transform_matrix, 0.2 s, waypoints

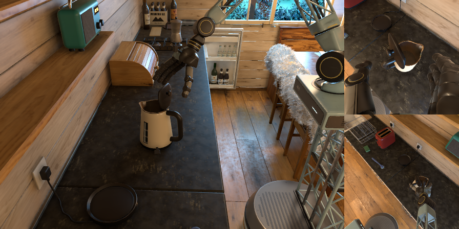R 768 62 286, 47 40 -79, 65 -76 -1, 152, tips 0 -91 176, 30 88 178, 0 88 178, -30 88 178. Camera 712 1145 825, 5 -84 -54, -100 -5 -1
matrix: 0.605 0.646 0.466 0.768 0.507 -0.764 0.399 0.062 0.614 -0.005 -0.789 0.286; gripper: 0.152; thumb: 0.000 -0.091 0.176; index: 0.030 0.088 0.178; middle: 0.000 0.088 0.178; ring: -0.030 0.088 0.178

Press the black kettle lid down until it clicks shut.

matrix: 0.605 0.645 0.466 0.810 0.506 -0.764 0.399 0.048 0.614 -0.006 -0.789 0.287; index: 0.030 0.089 0.178; middle: 0.000 0.089 0.178; ring: -0.030 0.089 0.178
